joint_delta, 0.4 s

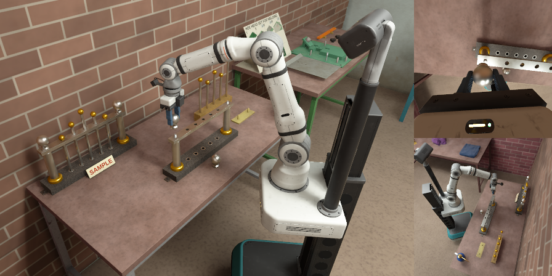R joints 13 16 99 0 65 -170, 545 -110 1088, -1 0 -100, -38 -92 0, 45. Torso joints 492. Base. Camera 307 1081 1864, 7 -81 -58, -100 -9 1

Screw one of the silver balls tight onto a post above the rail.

R510523531496447514495 B500500500
